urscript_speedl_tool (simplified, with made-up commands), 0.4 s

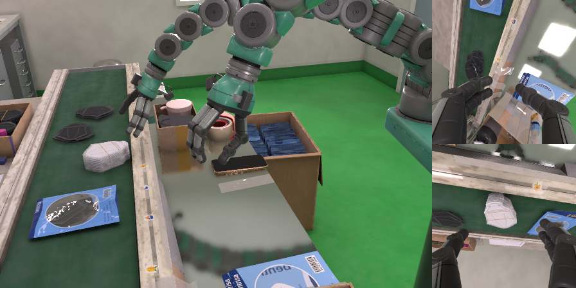R -264 474 1093, -54 82 -17, 39 7 -92, 121, tips 0 -70 145, 12 68 147, -12 68 147. L -18 369 680, -37 90 -23, 77 43 48, 38, tips 0 28 145, 12 -27 146, -12 -27 147. Camera 604, -1 45 89, 100 3 0

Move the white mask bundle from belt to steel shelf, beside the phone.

right: speedl(in_tool([-0.050, -0.013, 0.087, -0.01, -0.15, -0.08]), a=5)
right: rq_move(10)
right: set_thumb([0.000, 0.000, 0.000])
right: set_index([0.000, 0.000, 0.000])
right: set_middle([0.000, 0.000, 0.000])
left: speedl(in_tool([0.000, 0.000, 0.000, 0.00, 0.00, 0.00]), a=5)
left: rq_move(178)
left: set_thumb([0.000, 0.000, 0.000])
left: set_index([0.000, 0.000, 0.000])
left: set_middle([0.000, 0.000, 0.000])
